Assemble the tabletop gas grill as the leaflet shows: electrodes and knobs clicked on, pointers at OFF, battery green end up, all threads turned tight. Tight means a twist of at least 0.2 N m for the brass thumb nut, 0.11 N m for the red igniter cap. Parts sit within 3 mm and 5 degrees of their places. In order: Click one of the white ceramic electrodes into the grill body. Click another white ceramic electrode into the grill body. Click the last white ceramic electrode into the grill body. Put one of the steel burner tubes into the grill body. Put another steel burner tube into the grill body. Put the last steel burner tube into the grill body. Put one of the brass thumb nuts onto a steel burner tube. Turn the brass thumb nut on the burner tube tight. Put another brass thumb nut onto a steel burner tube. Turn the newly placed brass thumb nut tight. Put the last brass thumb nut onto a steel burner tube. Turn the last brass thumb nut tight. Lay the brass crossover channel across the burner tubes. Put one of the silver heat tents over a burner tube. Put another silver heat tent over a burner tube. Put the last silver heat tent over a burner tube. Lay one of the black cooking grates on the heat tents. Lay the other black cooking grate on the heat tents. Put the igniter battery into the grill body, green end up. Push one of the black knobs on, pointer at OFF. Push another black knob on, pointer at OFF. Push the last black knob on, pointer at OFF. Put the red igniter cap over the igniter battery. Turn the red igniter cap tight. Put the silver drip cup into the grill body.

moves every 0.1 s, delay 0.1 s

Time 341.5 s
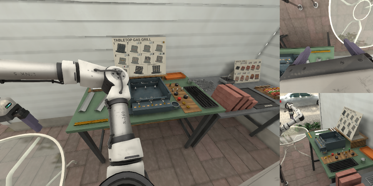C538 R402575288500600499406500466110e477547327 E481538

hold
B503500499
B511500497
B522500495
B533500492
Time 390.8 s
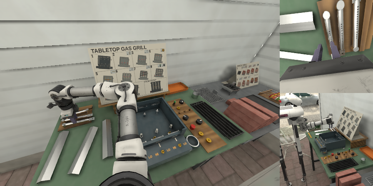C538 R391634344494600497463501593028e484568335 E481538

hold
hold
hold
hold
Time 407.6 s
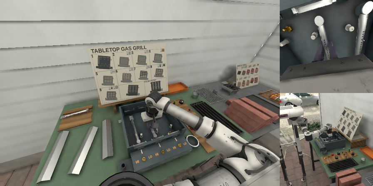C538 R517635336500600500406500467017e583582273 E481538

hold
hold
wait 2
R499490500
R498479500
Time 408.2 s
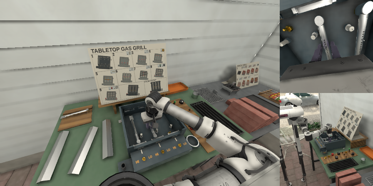C538 R517635336500600500406500467028e583582273 E481538

R491468502500501500500
R481463505500502500497
R465465508500505500500
R452470511500509500500
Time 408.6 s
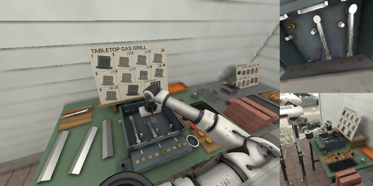C538 R513623336500600500405500468028e581575277 E481538

R444478513500513500500
R441485513500516500500
R439491513501518500500
R439494513501520500500
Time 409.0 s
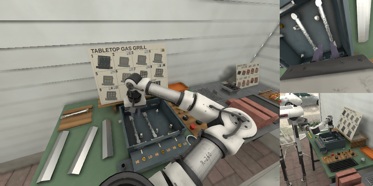C538 R491613341501600500401501485025e569565297 E481538

R439496513501521500500
R438497514501521500500
R438497514501520500500
R439497514501520500500
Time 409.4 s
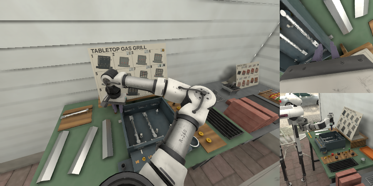C538 R465611346502600501401502514025e549558315 E481538

R439496513501520500500
R439496513501520500500
R439497514502521500500
R439497514502521500500
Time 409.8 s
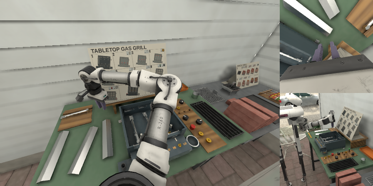C538 R439609351503600501409502542025e525553327 E481538

R439497514502520500500
R439497514501520500500
R440499515501520500500
R440502515502521500500
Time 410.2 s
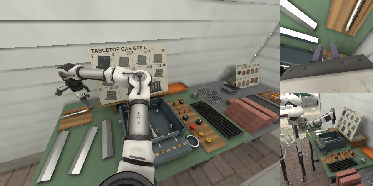C538 R413608356504600501426502567025e498552332 E481538

R440508514502520500500
R442515514502519500500
R447527513502517500500
R454537512502515500500
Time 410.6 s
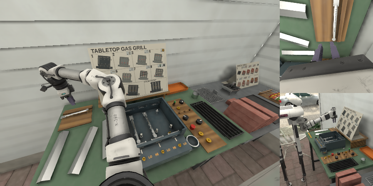C538 R388611361505600501448502586025e469557329 E481538

R466546509502511500500
R479549507502507500500
R491542505501503500500
R497530503
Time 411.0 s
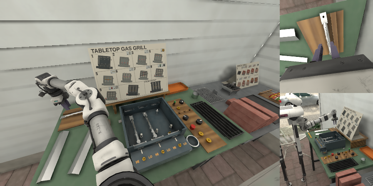C538 R372628364506600502463500593025e449569322 E481538

R500515502
hold
hold
R500500500
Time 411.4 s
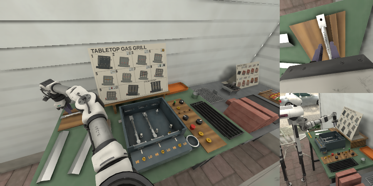C538 R371636365506600502464500593025e448574322 E481538

hold
hold
R500510500
R500519501
R500524501
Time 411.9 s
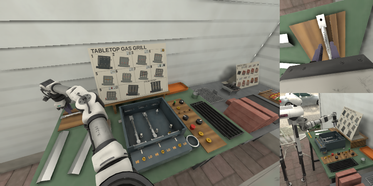C538 R371637365506600502464500593025e448574322 E481538

R500522500
R500514499
R500505500
hold
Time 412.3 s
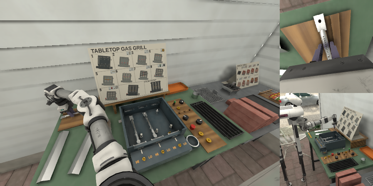C538 R371646365506600502464500593025e448578322 E481538

R500500500500500499475
hold
hold
hold
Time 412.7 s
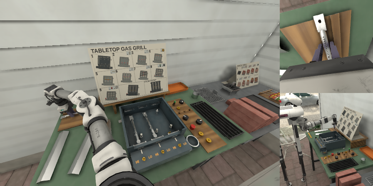C538 R371646365507600502464500593025e447579322 E481538

hold
hold
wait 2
R500490500
R500478500
